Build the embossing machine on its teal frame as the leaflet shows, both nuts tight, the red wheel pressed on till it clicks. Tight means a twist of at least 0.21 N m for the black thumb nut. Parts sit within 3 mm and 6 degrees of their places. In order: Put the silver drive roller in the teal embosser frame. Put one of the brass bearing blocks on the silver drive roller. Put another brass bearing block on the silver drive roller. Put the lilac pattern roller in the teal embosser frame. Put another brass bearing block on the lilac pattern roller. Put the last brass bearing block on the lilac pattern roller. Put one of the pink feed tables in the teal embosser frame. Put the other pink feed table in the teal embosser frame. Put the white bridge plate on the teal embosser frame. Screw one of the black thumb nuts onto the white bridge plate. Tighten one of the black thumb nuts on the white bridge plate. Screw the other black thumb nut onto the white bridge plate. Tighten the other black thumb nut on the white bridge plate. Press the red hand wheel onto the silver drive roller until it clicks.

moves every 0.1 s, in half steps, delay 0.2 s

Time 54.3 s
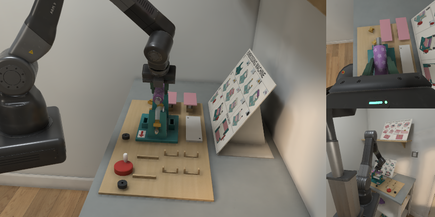C526 R500614516504585553600500493035e444486483

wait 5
R498520498
R498542496
R500544498
R498532498
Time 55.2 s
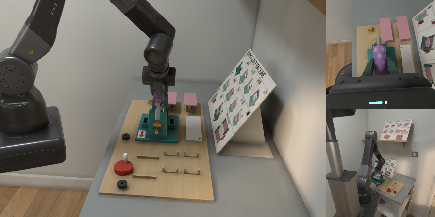C526 R500618516504585553600500493035e446487483

R498530498498500500500
R498536498
R498530500
R498520498
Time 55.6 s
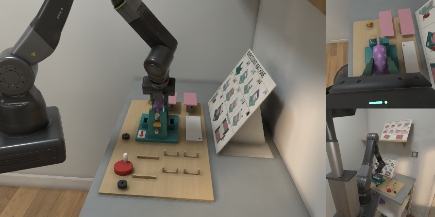C526 R500626515504585553600500493035e453492484

R498510498
R498504500
hold
hold
